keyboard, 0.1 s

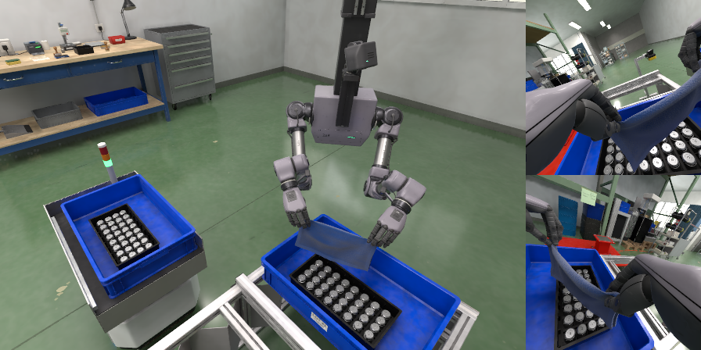R 160 773 816, 34 92 -18, 2 -20 -98, 4, tips 16 38 124, 21 55 127, 5 59 124, -11 51 120, -29 52 109. L 377 770 726, -40 90 -17, 51 37 77, 0, tips 12 -40 124, 21 -53 126, 5 -56 125, -11 -47 120, -28 -49 110. Base. Camera 1046, 0 56 83, 100 0 0

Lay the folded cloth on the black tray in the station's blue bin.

R> a1 f3 s10 e2 x4 L> a7 f1 s20 k2 e1
